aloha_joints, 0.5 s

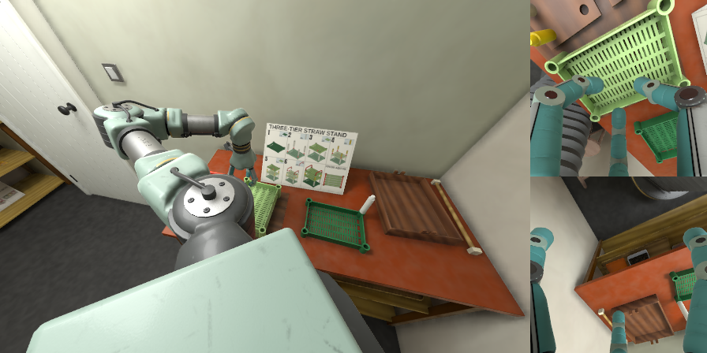R joints 92 36 -78 116 -127 126 127, 430 -139 322, 0 0 -100, 0 100 0, 142, tips 0 -82 147, 71 41 147, -71 41 147. L joints 89 119 -101 126 -126 96 31, 166 547 193, 0 0 -100, 61 80 0, 39, tips 0 28 147, 24 -14 146, -24 -14 146. Torso joints 441. Base. Head 67 46. Camera 55 77 698, 27 65 -72, 92 -38 0
[1.555, 2.079, -1.766, 2.196, -2.193, 1.668, 0.542, 0.27, 0.000, 0.028, 0.147, 0.024, -0.014, 0.146, -0.024, -0.014, 0.146, 1.606, 0.621, -1.367, 2.017, -2.219, 2.193, 2.208, 1.00, 0.000, -0.082, 0.147, 0.071, 0.041, 0.147, -0.071, 0.041, 0.147, 0.441, 0.000, 0.000, 0.000, 1.178, 0.794]

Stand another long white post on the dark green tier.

[1.478, 2.494, -1.802, 2.213, -2.139, 1.544, 0.193, 0.28, 0.000, 0.028, 0.147, 0.024, -0.014, 0.146, -0.024, -0.014, 0.146, 1.607, 0.620, -1.368, 2.013, -2.219, 2.194, 2.206, 1.00, 0.000, -0.082, 0.147, 0.071, 0.041, 0.147, -0.071, 0.041, 0.147, 0.440, 0.000, 0.000, 0.000, 1.175, 0.795]
